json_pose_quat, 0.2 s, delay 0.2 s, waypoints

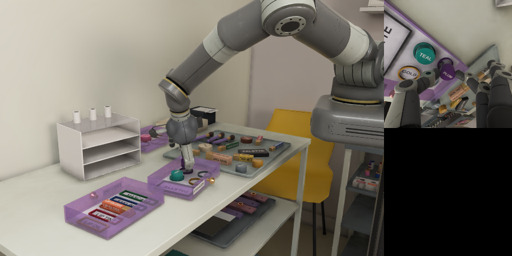R 545 84 53, 6 -39 -92, 58 -74 34, 33, tips 0 -30 176, 30 98 175, 0 26 178, -30 95 177. Base. Camera 91 1086 460, 38 -88 -26, -92 -40 1
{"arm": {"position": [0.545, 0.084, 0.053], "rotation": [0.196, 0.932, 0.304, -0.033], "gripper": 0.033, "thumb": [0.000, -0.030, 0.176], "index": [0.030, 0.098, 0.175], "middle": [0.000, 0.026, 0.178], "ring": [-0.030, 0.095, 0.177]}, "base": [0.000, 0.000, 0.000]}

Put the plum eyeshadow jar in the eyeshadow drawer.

{"arm": {"position": [0.546, 0.085, 0.041], "rotation": [0.195, 0.932, 0.305, -0.032], "gripper": 0.035, "thumb": [0.000, -0.031, 0.176], "middle": [0.000, 0.028, 0.178], "ring": [-0.030, 0.095, 0.176]}}
